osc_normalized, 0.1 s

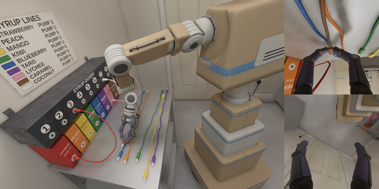R 271 -345 285, 0 0 -100, 0 100 0, 126, tips 0 -74 146, 0 74 147. L -2 673 21, -41 43 -81, -72 -69 0, 10, tips 0 11 145, 0 -16 146. Base. Camera -477 569 609, 82 -8 -57, -25 -94 -22

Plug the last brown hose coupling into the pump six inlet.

[0.000, 0.000, 0.000, 0.000, 0.000, 0.000, -1.00, 0.000, 0.000, 0.000, 0.000, 0.000, 0.000, 0.000, 0.000, 0.018, 0.000, 0.000, 0.000, 1.00, 0.000, 0.000, 0.000, 0.000, 0.000, 0.000, 0.000, 0.000, 0.000]
